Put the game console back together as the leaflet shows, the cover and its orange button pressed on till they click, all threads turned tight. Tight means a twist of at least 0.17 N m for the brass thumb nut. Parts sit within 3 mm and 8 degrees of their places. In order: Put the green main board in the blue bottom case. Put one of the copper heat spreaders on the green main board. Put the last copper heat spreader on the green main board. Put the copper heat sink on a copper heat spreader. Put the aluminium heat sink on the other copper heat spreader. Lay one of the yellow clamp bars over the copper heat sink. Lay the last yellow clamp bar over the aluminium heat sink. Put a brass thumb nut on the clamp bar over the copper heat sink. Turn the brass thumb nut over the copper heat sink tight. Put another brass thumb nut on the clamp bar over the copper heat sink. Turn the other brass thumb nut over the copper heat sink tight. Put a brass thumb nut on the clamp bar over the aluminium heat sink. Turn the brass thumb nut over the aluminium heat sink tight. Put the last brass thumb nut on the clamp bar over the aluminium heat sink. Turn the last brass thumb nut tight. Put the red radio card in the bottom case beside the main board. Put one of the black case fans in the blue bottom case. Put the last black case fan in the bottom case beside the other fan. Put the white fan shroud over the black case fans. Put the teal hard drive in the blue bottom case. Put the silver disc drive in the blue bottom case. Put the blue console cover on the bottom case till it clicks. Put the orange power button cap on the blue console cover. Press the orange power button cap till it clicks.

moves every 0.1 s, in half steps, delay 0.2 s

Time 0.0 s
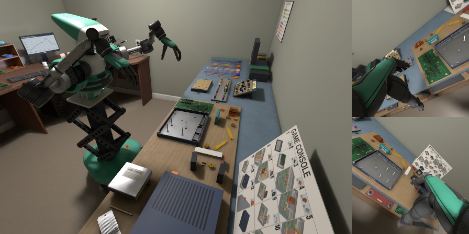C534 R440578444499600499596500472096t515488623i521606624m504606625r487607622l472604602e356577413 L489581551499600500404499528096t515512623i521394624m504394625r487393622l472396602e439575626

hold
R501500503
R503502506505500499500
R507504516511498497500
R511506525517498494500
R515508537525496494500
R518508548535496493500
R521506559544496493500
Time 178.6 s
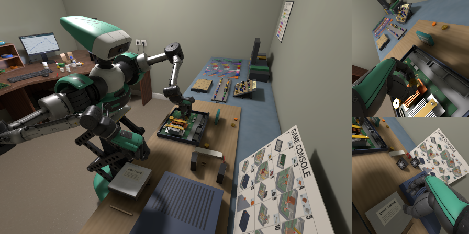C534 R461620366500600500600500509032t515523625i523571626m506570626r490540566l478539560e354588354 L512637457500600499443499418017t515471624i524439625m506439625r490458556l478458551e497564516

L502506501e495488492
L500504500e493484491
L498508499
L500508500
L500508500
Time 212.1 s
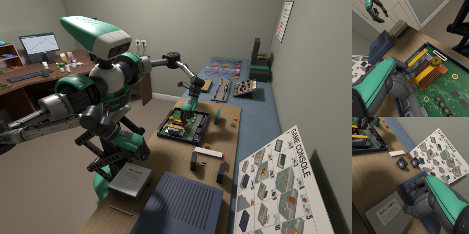C534 R461621366500600500600500509032t515523625i523571626m506570626r490540566l478539560e354588354 L512642457499600500551501586018t515469624i524436625m506436625r490457556l478458551e495584552

L499500502498406499500t500502500i500498500m500498500
L500496500498412499500t500503500i500496500m500497500
L498498499498416499500t500503500i500497500
L498498499498418499500i500499500m500498500
L497498498500420500500t500502500r500501502l500501501
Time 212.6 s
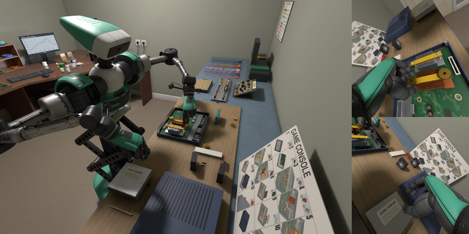C534 R461620366500600500600500509032t515523625i523571626m506570626r490540566l478539560e354588354 L512642457499600501495499600025t515471624i524432625m506432625r490457556l478458551e490579560

L498498499500418500500t500502500r500502506l501502505
L499498497498410499500t500502500r500501504l500501503
L499498497499400497500i499500500r500503504l501502503
L499498497501394498500t500502501r500502504l501502503e536484419
L499498497501392498500
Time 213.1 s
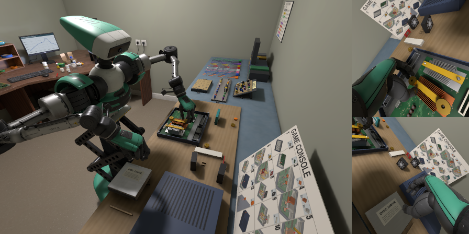C534 R461620366500600500600500509032t515523625i523571626m506570626r490540566l478539560e354588354 L512642457498600500427498569029t515475624i524431625m506430625r490459560l478460555e491576558

L499498497503390499500t500501500
L499498497503390499500r500499502l500500501e527504388
L499500497502390501500e516498394
L498502499502390501500t500495500i500504500m500505500l500499502e504476395
L498500499503390502500t500489500i500510500m500510500e492452400
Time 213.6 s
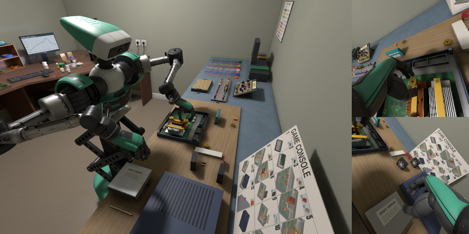C534 R461620366500600500600500509032t515523625i523571626m506570626r490540566l478539560e354588354 L512642457499600499401499488031t515476624i523431625m506430625r490461564l479462558e499575535

L498498499503406502500t500497500i500501500m500502500e484446416
L501496498502446501500t501494498i500502499m500502498r500500498l500500499
Lt502490497i499504498m500504497r500500497l501500497
hold
L499498502t501494499i500503500m500503500r500500497l501499497
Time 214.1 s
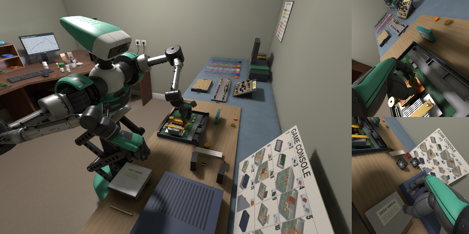C534 R461621366500600500600500509032t515523625i523571626m506570626r490540566l478539560e354588354 L512642456499600500448499415021t514471624i524435626m506435626r490460566l479461560e498566514

L499498502500512500500t501490497i500504499m500503499r500500497
L499498502500544500500t501487497i499506499m500504499r500500497l500500498e498486520
L499498502500570500500t501486496i499507498m500506498r500500497l500500498
L499498502500582500500t500487496l500500498
L501498503500584500500t500485495i499508498m500507498r500499497l500499498e494480561
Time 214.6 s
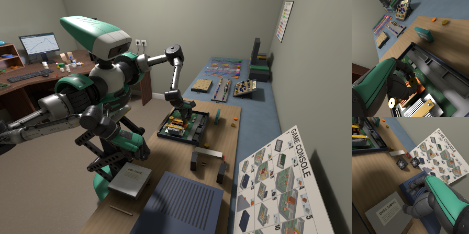C534 R461621366500600500600500509032t515523625i523571626m506570626r490540566l478539560e354588354 L512642456499600500439499421017t516469624i524436625m506437624r490460561l479460555e498565516

L499498502500584500500t500483494i498509497m499507497l500499498
L499498502498582499500t500480493i498510497m499508497e490490573
L499498502498582499500r499499499l500499499
L499498502498584499500e483502583
L499498502500584500500t499481494r499499499
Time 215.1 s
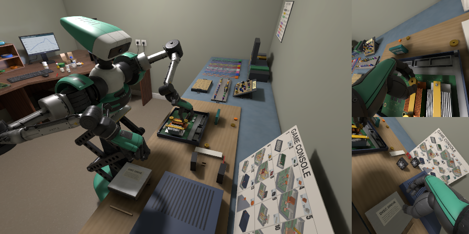C534 R461621366500600500600500509032t515523625i523571626m506570626r490540566l478539560e354588354 L512642457499600500401499483016t516468624i523437625m506438625r491459557l479459552e496561531

L501498503500584500500e478512577
L501498503497584501500
L499498502497584501500
L499500502499584502500e483528553
L499500502499582502500t498483493i499512496r500499500
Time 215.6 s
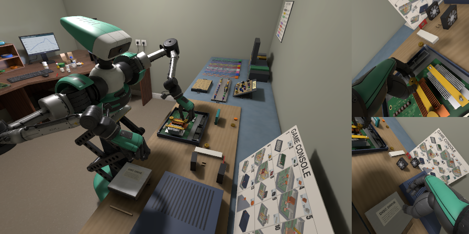C534 R461620366500600500600500509032t515523625i523571626m506570626r490540566l478539560e354588354 L512642457499600501417499555016t516468624i524436625m505438625r490458556l478458551e491564551

L499500502497576501500
L500500500497574501500e503538515
L500500500499576502500e510562506
L500500500499576502500t496483494
L499498502499562502500
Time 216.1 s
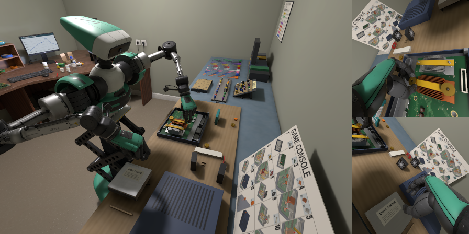C534 R461621366500600500600500509032t515523625i523571626m506570626r490540566l478539560e354588354 L512642457500600501473499596015t517467623i525436625m505437625r490457556l478458551e489570559

L499498502499542502500t493483494i498511497
L499500502500532500500
L499500502500530500500
L499498502500498500500
Lt492483494i498511496m501509496
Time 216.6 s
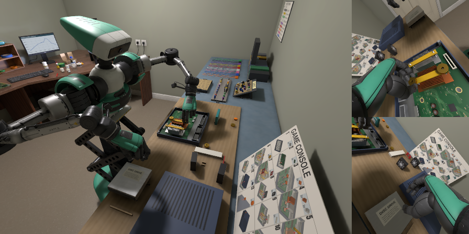C534 R461621366500600500600500509032t515523625i523571626m506570626r490540566l478539560e354588354 L512642457499600500521500598015t519467624i524436625m505438625r490457556l478458551e492579557

hold
hold
hold
L502498501500498500500t494486495i498509497m500508497
Lt497494498i499504499m500503499
L502498501500500500500t500501500i500499500m500499500
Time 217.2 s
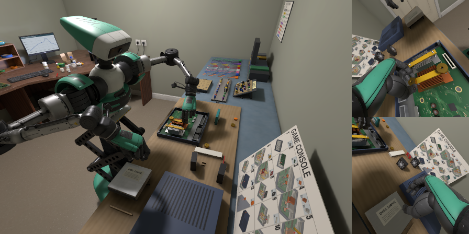C534 R461621366500600500600500509032t515523625i523571626m506570626r490540566l478539560e354588354 L512642457499600500520500598016t517467624i524437625m506437625r490457556l478458551e492579557

L502496501500502500500t500501500m500499500
L500492500t499502500i500499500m500499500
L500488500t499502500i500499500m500498500
L500482500t499505500i500496500m500496500
L497480501t499503500i500498500m500498500r500501502l500501501
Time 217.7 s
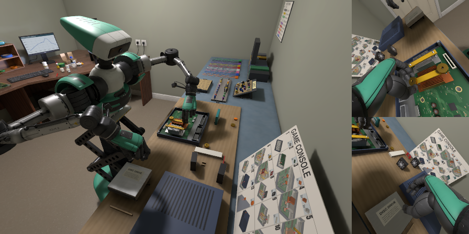C534 R461621366500600500600500509032t515523625i523571626m506570626r490540566l478539560e354588354 L512642457499600500520500598020t518469624i524434626m506435626r490457556l478458551e491579557

L488470505500494500500t499506501i500496500m500496500r500503503l501503503
L476462509500486500500t499504501r500502506l501502505
L451466515500476500500t499504500m501497500l500501503e473476538
L428478523500468500500t499502500r500500503l500500502e465474547
L420494525500468500500r500500502l500500502
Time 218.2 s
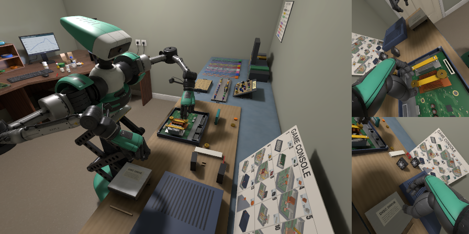C534 R461621366500600500600500509032t515523625i523571626m506570626r490540566l478539560e354588354 L509634458499600500513500599032t516476625i524429626m506429626r490460561l479461555e490577560

L427506525500474500500r500500502
L448520518500482500500r500500502l501500502
L469528509r500500502l501500502
L486522504r500500502
L495508501l500500501
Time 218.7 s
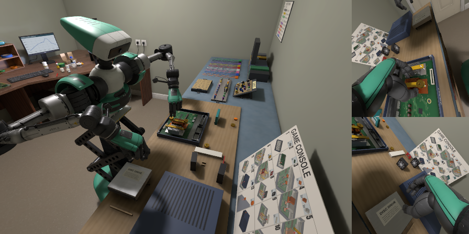C534 R461620366501600500600500509032t515523625i523571626m506570626r490540566l478539560e354588354 L492635464500600500490500600035t516478625i524429626m507428626r490460565l479461558e481575571

hold
hold
L500504500501500503500
L500510500
L500518500
L500520500t500498500i500501500m500501500
